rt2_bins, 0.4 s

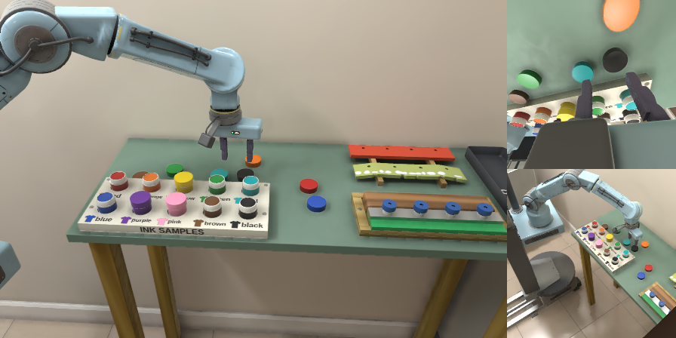R 444 -507 63, 0 0 -100, 10 -100 0, 45. Base. Camera -274 -748 535, 80 20 -56, 24 -97 0

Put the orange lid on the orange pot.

0 172 114 113 128 128 128 94 128 128 128
